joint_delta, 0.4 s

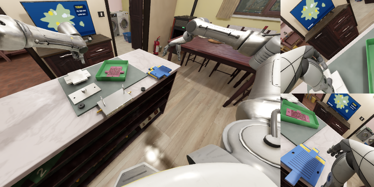R joints 73 82 -64 86 105 -57 -10, 710 -469 149, 1 2 -100, 87 49 2, 104, tips 8 -12 132, 25 114 134, 6 114 135, -11 115 130. L joints 111 32 -124 64 93 -50 78, 875 166 134, 1 4 -100, -94 -35 -3, 15, tips 16 -29 122, 18 -73 123, 7 -47 80, -11 -44 72. Torso joints 625. Base. Head -19 46. Camera 133 -28 465, 66 -22 -72, -32 -95 0

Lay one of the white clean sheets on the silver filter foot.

R485470465524411559613500t500500500i500499500m501500500 L436495509500420512567501t500500500i500500500m500500500r500500500 B500500500 E500500
